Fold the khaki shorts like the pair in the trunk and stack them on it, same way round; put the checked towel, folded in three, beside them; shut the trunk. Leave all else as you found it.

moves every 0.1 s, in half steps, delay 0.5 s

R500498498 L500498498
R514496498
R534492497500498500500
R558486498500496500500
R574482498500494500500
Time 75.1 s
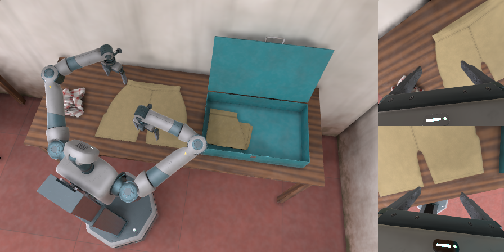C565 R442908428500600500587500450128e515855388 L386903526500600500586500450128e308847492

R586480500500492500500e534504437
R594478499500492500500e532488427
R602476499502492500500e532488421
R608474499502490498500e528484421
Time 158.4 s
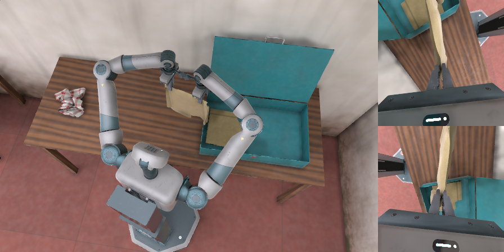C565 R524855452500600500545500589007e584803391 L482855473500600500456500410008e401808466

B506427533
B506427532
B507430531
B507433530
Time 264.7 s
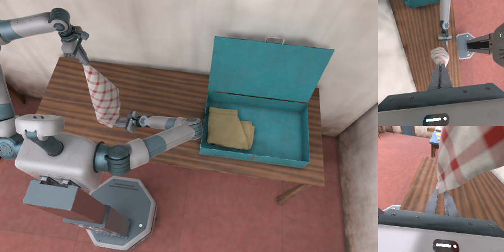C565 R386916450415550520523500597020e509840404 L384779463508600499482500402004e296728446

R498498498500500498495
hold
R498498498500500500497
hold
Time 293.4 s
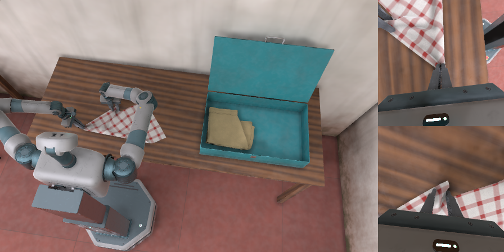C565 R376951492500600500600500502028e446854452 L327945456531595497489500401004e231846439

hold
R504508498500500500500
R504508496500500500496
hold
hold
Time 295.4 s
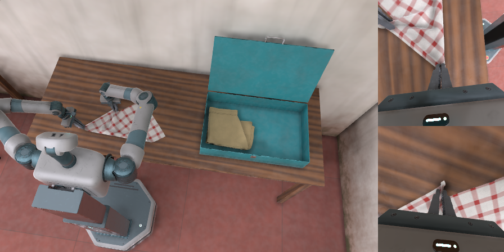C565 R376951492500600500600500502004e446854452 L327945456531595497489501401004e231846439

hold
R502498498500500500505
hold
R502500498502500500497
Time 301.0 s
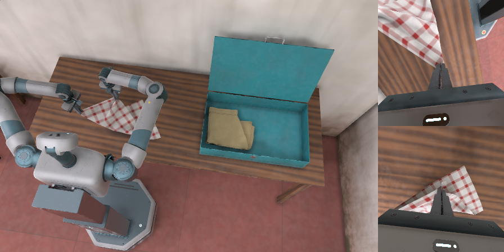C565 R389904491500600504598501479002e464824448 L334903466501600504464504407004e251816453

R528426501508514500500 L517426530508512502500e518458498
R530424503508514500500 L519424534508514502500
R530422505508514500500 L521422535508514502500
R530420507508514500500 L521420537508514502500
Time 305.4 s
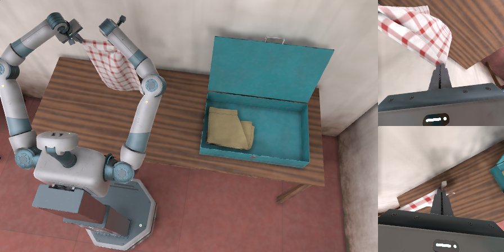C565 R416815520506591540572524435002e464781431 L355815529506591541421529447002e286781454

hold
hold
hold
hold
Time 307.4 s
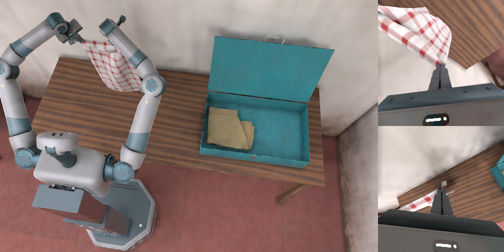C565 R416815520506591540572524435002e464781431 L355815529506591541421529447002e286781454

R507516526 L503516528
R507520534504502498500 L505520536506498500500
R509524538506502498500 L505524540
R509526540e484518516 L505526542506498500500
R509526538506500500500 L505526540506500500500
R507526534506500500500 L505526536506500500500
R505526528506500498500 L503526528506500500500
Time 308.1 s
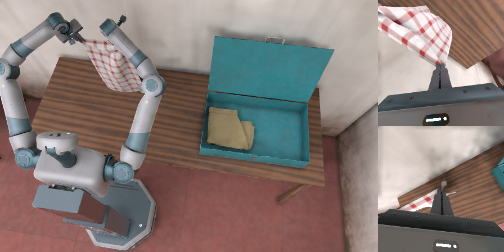C565 R416817523506591542572525436002e463783433 L356816532507591542421530447002e287783455

R504526518506500498500 L501528520506498500500
R504526508 L498528508
R502526496 L496526498e492512504
R500526486 L496524488502500500500e488508502
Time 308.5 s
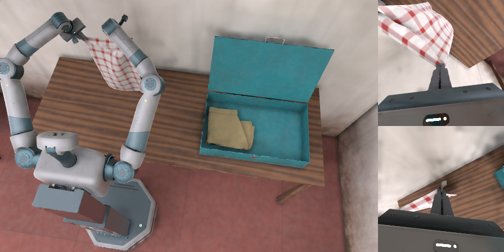C565 R417821530506590544572526436002e462786435 L357821539507590544421532448002e290786458

R499526480 L495526480
R497528474 L493526474
R497530470 L493528472
R497530468 L493530470
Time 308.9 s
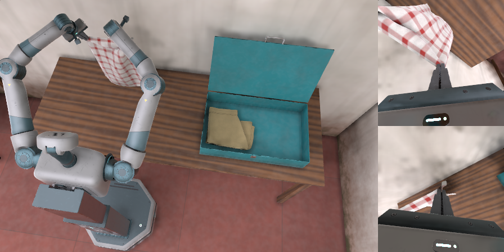C565 R418825534507588547573528437002e463788436 L357825543507588546421533448002e289788459

R497532464 L493532466
R497532462 L493534464
R497536458498500500500 L491534460498498500500
R495538454496500500500e520508493 L491538456496498500500
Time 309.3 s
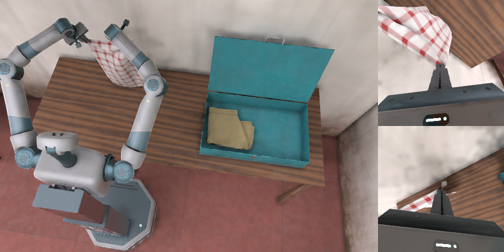C565 R417830531507588547573528437002e467790435 L357829540507588547421534449002e285789458

R495540450 L491540452
R493540446494500500500 L491542448496500502500e476510497
R492542442 L488544444496500502500e476508497
R492544440494502502500 L488544440494500502500
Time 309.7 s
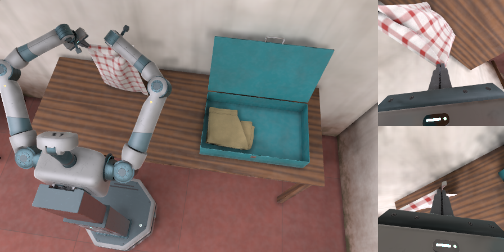C565 R417835526507588547573528437002e471791434 L356835535507588547421534449002e280791458

R492546438 L488546438
R492546440494502502500 L490546440
R492548440494500500500 L488548440496498500500
R492550440494500500500 L490550442494498502500
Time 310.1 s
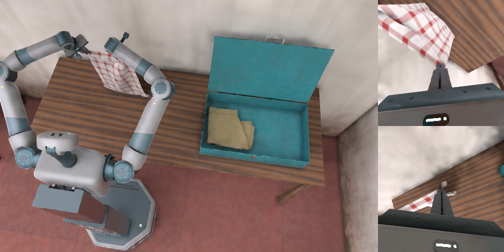C565 R415841519507589546573527437002e475792432 L355841528507589546421533448002e275792457

R492552440492500500500 L488550442492500502500
R492552440492500500500 L490552442492500502500e484516500
R492552440492500500500e512514500 L490552440492500502500e484516500
R492554440492500500500e512514500 L490554440492500502500e486516500
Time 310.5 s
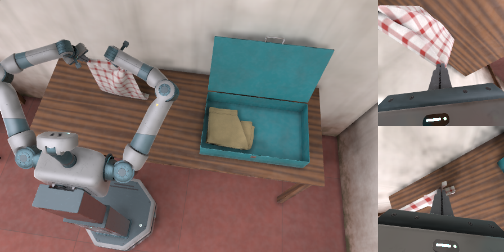C565 R414849510506590544572526436002e480794430 L354848519507590544421532448002e270794456

R492554438492500502500 L488556438492500502500e486520502
R492556438490500502500 L488556440492498500500e486522502
R492556438 L488558440492498500500e488524504
R492558440490502500500 L490558440492498502500e488520504
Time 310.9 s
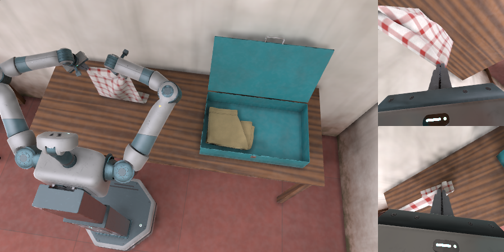C565 R413857501506591541572524435002e483796430 L353857510506591541421529447002e267796455

R490556440492500500500 L490558440490500502500
R490556440492500500500 L490556440492500502500
R492556440492500500500 L488556440492500502500
R492556438490500502500 L488556440492500502500
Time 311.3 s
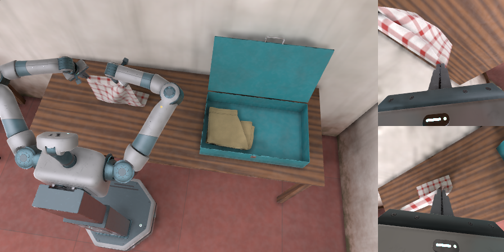C565 R412866491505593537572522434002e485799429 L351865501506593537421527446002e264799455

R492556438490500502500 L490556440490500502500
R492558438490500502500 L490558440490500502500
R492560436490502500500 L490560438490500502500
R492562436490502500500e498528512 L488562436490500502500
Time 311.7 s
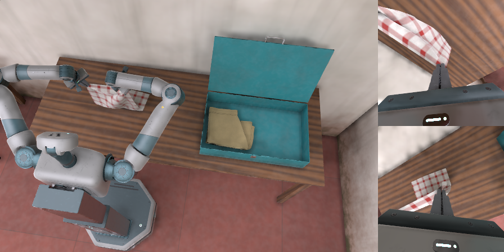C565 R410875482505594533572520434002e486802430 L350875492505594533420524444002e263802456

R490562436490500500500e498528512 L488562436490500502500
R490560436490500502500e496532512 L488562434490498502500
R490558436490500502500e498534512 L490560436492498500500
R492556438490500502500e496534512 L490558438492500502500
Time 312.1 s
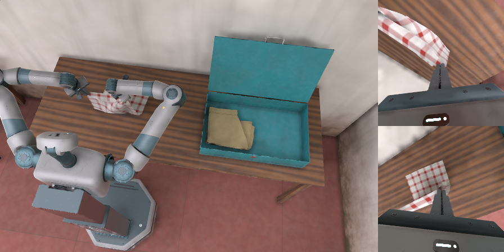C565 R409884473504596529572517433002e487807431 L349884482504596529420520443002e262807457

R492554442490500500500 L490554442490500502500
R493550448492500500500 L491550446490500502500
R493546452492500500500 L491544452490500502500e504524508
R495538458492500502500 L493540458492500502500e504522508
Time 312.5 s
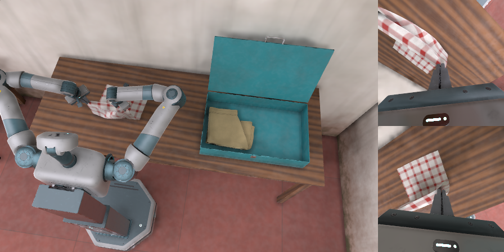C565 R407894463503597524572514432002e487811433 L347894472504597524420517442002e262812459

R495532462490500502500 L493532464492500502500e504518506
R497520476 L497520474
R500510486
hold
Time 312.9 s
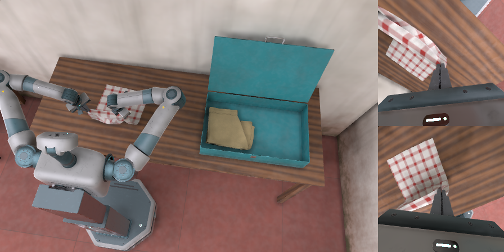C565 R406904454503598519572511431002e486816435 L346903463503598519420514442002e262817460

hold
hold
hold
hold
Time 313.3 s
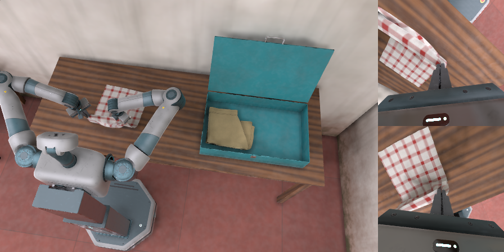C565 R405909449502599515572509431002e486820436 L345908458502599515420511441002e263819461

hold
hold
hold
R494508490498502500500 L494504496496502500500
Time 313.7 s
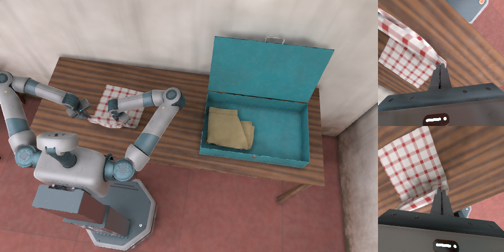C565 R405909449502599514572509431002e486820436 L345909458502599515420511441002e263819461

R486518482494504500500 L488512496494504502500
R475532473492504500500 L480520497492504502500
R469538471490506500500 L474524497492506502500
R467544467490504502500 L474526497492506502500
R467544469492506502500 L474528495492506502500
R473544473492504502500 L480530495490506502500
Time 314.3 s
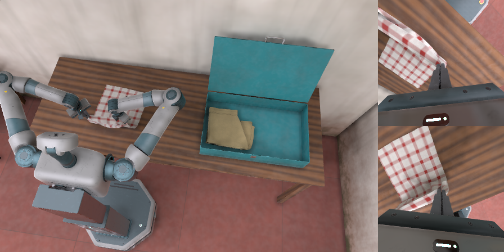C565 R405910448501599514571509430002e485821437 L345909458503599514419510442002e262819460

R481540478492504502500 L486530494490506502500
R490536488492504502500 L492530500492504502500
R498532498494502502500 L498528504
R502530506e502518500 L502528512496500502500
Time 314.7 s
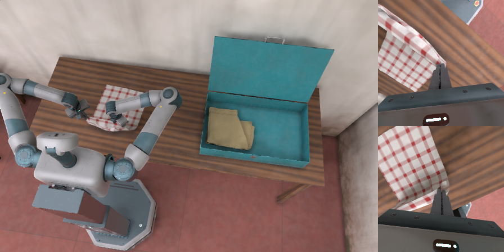C565 R400916444501600508569505428002e480827441 L341913458502600509417507444002e258823459

R504528514496500500500 L506526518e514514510
R506526518496500500500 L507528524496500502500
R507524522496500500500 L507528528
R507526524 L507532530
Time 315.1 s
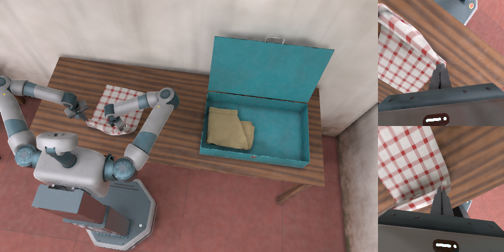C565 R397923441500600504568503426002e478832442 L338919457501600503416503446002e257826459

R509526526 L509530532500500500500
R509526530 L509528536
R509526534 L511528538
R511526536 L511528540
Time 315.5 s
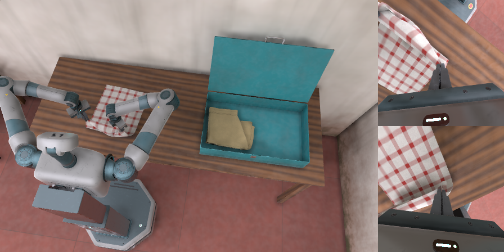C565 R397928444500600501568501426002e478834442 L339923461500600501416501446002e259829460

R511526538 L511530542
R511528538 L511532542
R511528538 L511532542
R511528536 L511532540
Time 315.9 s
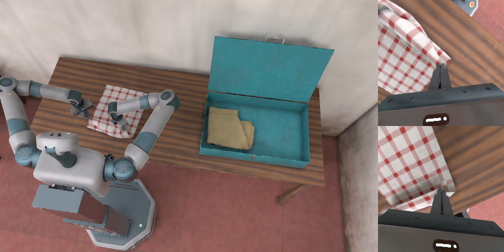C565 R398932448500600500568500426002e478838442 L340929466500600500416500446002e261832462

R511530536 L511534540
R511530534 L511536542e526518511
R511532536 L509538542
R511530534 L509538540
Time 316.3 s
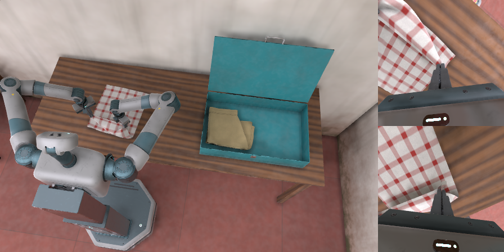C565 R400937455500600500568500426002e479841442 L342934473500600500416500446002e264836463

R511530532 L509536538
R509526528 L507532532
R507520522 L507526526
R504512514 L502516516
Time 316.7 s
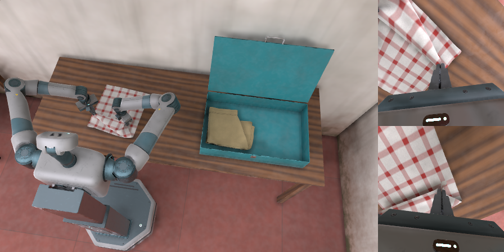C565 R401942461500600500568500426002e478844442 L344940481500600500416500446002e268839465

hold
hold
hold
hold
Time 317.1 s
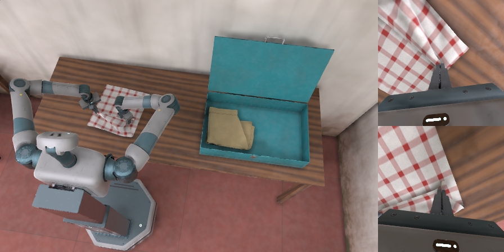C565 R403947467500600500568500426002e478847442 L345946487501600500416500446002e271843466

hold
R502500502 L500500502
R502502504 L502502504
R504502508 L502504508
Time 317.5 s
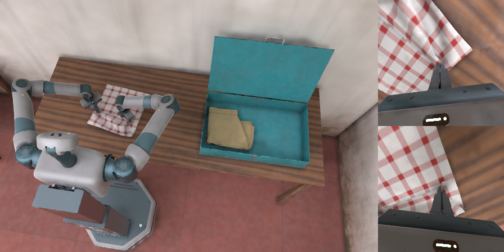C565 R403949468500600501568501426002e477848442 L346948488501600501416501446002e271844466

R504502510 L502504510
R504502512e492498504 L500504512
R504502512500500500510 L500504512500500500510
R506500512500500498508 L500502512500500500507
R506500512500500500508 L502500510500500500504
R510498512 L500498510
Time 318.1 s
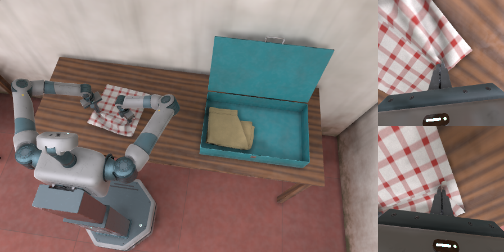C565 R403949469500600501568501426002e477848442 L346948489501600501416501446002e272844467

R514498512500500500521 L498498510500500500508
R516498512 L494498512
R516498512500500500510 L492498512502500500508
R518500510 L492498514
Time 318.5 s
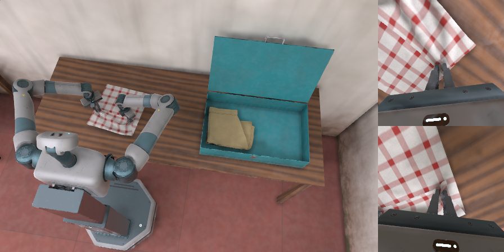C565 R404950472500600500568500426010e477848443 L346949492501600500416501446009e273845467

R520500509500500500511 L492498512502500500508
R520500509 L492498512
R518498512 L492498512
R518498510 L490498512
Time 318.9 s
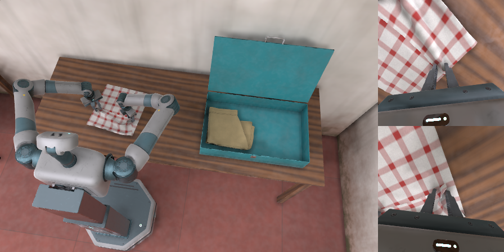C565 R406950474500600500568500426041e478848442 L345949494501600500416500446032e273845467

R518496510 L490498514500500500503
R518496510 L490496514
R516496510502500500504 L490496514
R516496510 L490496512
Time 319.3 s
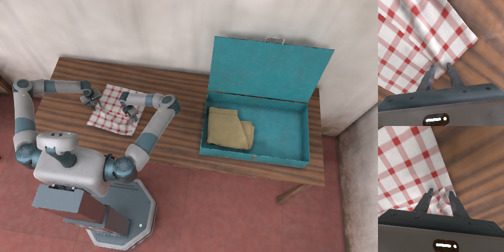C565 R409950476500600500568500426052e479848441 L344949496501600501416501446040e272845467

R514494510 L492494512500498500504
R514488512500496500500 L494488510500494500500
R514480512500492500500 L494480508500488500500
R514466512500490500500 L494466508500482500500
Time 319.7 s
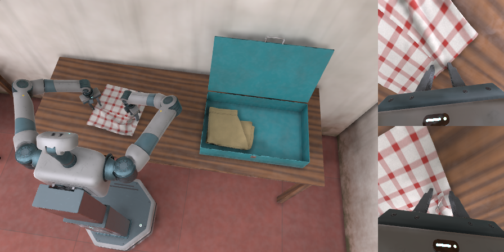C565 R412950478500600500568500426052e481848440 L342949499501600501416501446043e272845466

R512454512500488500500e504470500 L494454506500480500505e502472502
R512440514500488500500e504462500 L496442506500480500500e498464500
R510432514500488500500e504456500 L498432506500480502500
R510426512500488500500 L498428506500480502500
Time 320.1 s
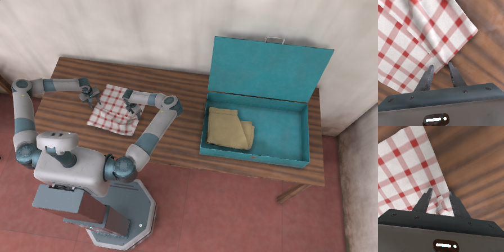C565 R414949480500600501568500427056e482847440 L341948501501600500417501445047e271845466

R510424512500488500500 L498424506500480500504
R510426512500488500500 L496426504500480500500
R508430510500488500500 L498430502500480500500
R506440508500488500500 L498440502500480500500
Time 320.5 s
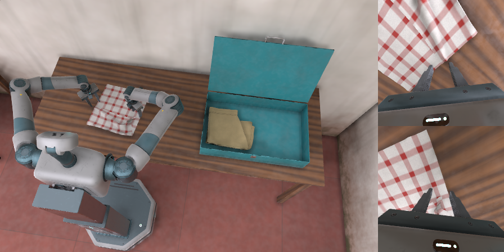C565 R417941482500600500573500432056e484841439 L340941503501600501423501436052e270839466

R506452506500488498500 L498452502500480500500
R504468504 L498468502
L500484500500492500503
R500494500500498500500 L500494498
